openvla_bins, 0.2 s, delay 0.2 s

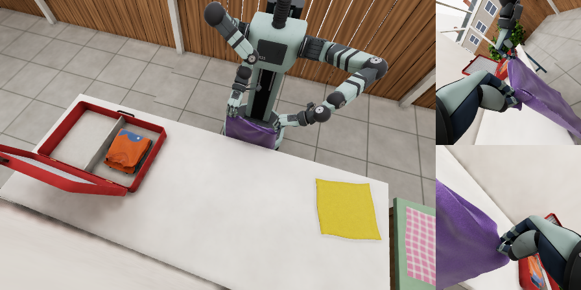R 74 -138 1078, -12 73 67, -36 60 -72, 2, tips 13 24 104, 18 39 104, 3 38 106, -11 39 102. L 269 -83 1045, -31 43 85, 94 24 23, 0, tips 12 -29 105, 18 -41 105, 3 -42 107, -10 -38 102. Base. Camera 1082, 0 -48 -87

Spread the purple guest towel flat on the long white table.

122 155 137 129 132 133 0 128 128 128 128 128 128 128 128 128 128 128 128 122 155 137 127 126 124 0 128 128 128 128 128 128 128 128 128 128 128 128 128 128 128
